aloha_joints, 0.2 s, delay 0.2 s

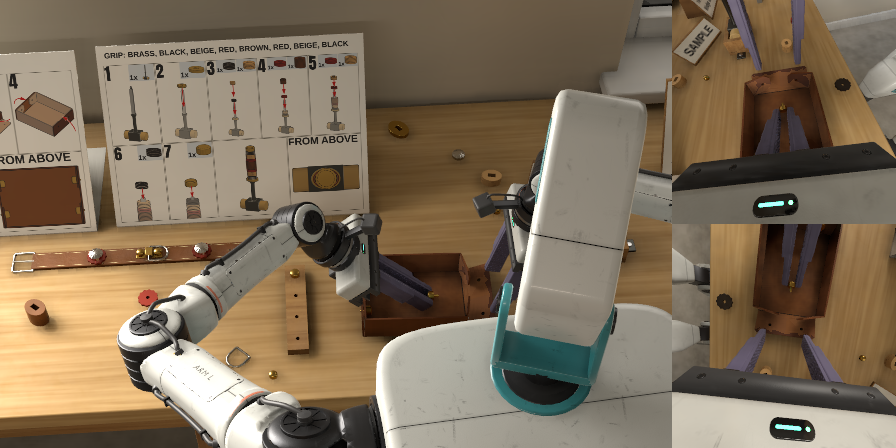R joints 76 35 -84 98 82 -78 -21, 469 -89 45, 3 21 -98, 99 -12 1, 68. L joints 64 36 -81 82 111 -56 -67, 484 24 20, -8 -71 -70, -99 12 0, 13. Torso joints 335. Base. Camera -490 271 1407, 63 -7 -77, -14 -99 -2
[1.113, 0.624, -1.410, 1.430, 1.945, -0.978, -1.167, 0.10, 1.324, 0.604, -1.474, 1.713, 1.432, -1.356, -0.360, 0.53, 0.335, 0.000, 0.000, 0.000]

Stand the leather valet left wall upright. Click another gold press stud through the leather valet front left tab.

[1.109, 0.617, -1.418, 1.420, 1.935, -0.976, -1.167, 0.00, 1.238, 0.670, -1.463, 1.715, 1.418, -1.245, -0.437, 0.65, 0.334, 0.000, 0.000, 0.000]
